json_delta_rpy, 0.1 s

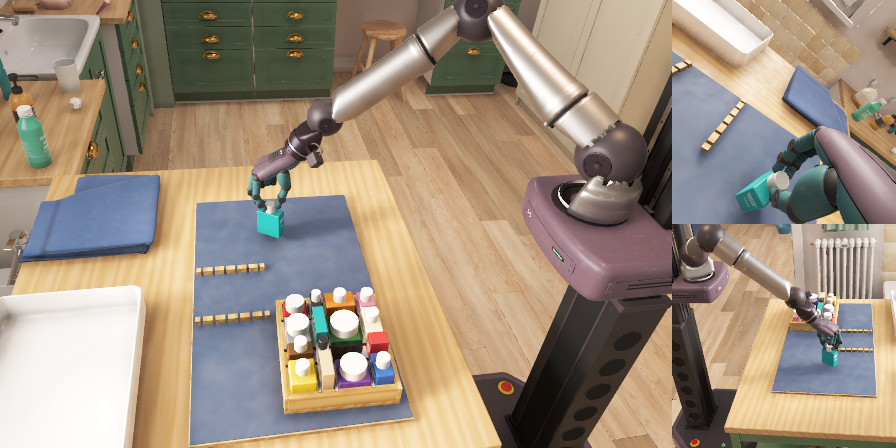R 635 -269 112, 0 0 -100, 100 -6 0, 15, tips 15 33 124, 24 62 125, 6 63 125, -10 40 59, -21 39 54. Base. Camera 707 745 872, -17 -76 -63, -98 17 6

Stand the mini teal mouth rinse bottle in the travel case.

{"arm": {"position": {"x": -2.4, "y": 9.8, "z": 17.0}, "rotation": {"roll": 0.0, "pitch": -0.1, "yaw": 0.5}, "grip": 0.00, "little": {"little_x": -0.5, "little_y": 1.0, "little_z": -1.0}}}
